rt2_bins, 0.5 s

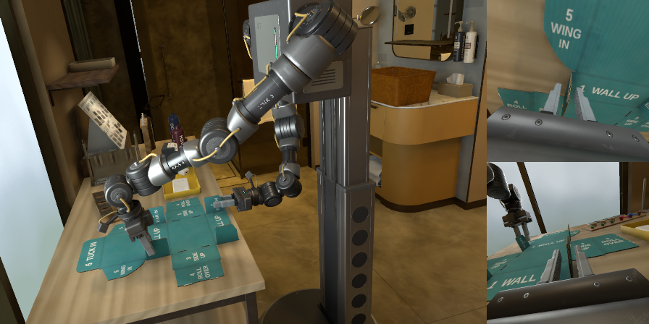R 329 -117 41, 100 -1 5, -1 -100 0, 26. L 569 93 43, -24 -5 -97, -2 -100 5, 26. Base. Camera 501 1094 641, -22 -91 -35, -96 26 -9

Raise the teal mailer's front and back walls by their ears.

0 128 128 129 128 128 128 255 128 128 128 128 128 128 255 128 128 128
